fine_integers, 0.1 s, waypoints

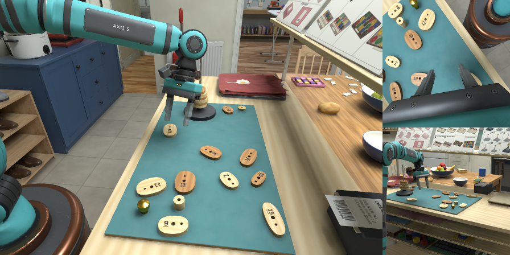R 705 45 112, -21 -33 -92, -85 53 0, 57. Camera 717 -580 461, 5 85 -52, 100 -5 0
70478,4450,11168,13433,-24351,2702,5688

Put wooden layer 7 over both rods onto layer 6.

70931,2012,10429,10851,-25401,2228,5687
